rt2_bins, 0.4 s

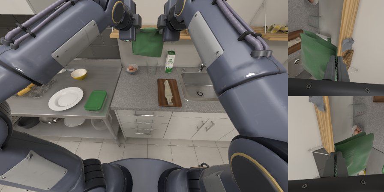R 551 -46 556, 86 22 -46, -47 -1 -88, 2. L 550 61 556, 86 -22 -46, 47 1 88, 3. Base. Head 3 48. Camera 51 4 695, 67 3 -74, 5 -100 0

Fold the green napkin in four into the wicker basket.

0 126 130 129 128 128 128 255 126 130 129 128 128 128 253 137 116 128 128 128
